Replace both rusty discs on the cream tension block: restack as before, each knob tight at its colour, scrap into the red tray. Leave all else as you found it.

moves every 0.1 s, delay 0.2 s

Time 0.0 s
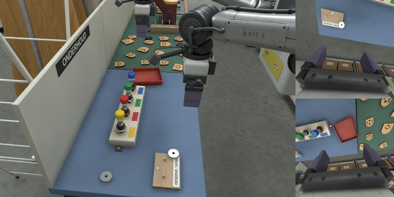C537 R495594484500600500510500600094e554562539 L528593377500600500510500600094e596540333

hold
R505500509
R513500523
R520500538
R524500547
R526500550
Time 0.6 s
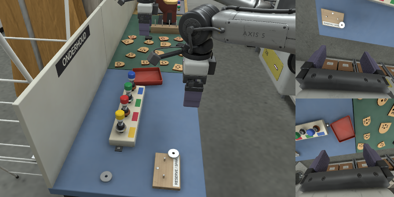C537 R498594490500600500510500600094e555562544 L528593377500600500510500600094e596540333

R527499550
R528499550
R528500551e532502546
R525500548e531502540
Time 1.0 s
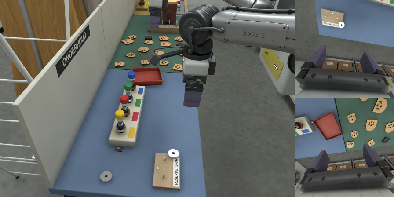C537 R509594511499600500510501600094e564563566 L528593377500600500510500600094e596540333

R522500542e528504533
R515500528e518505521
R507500512e509503510
Re502500502
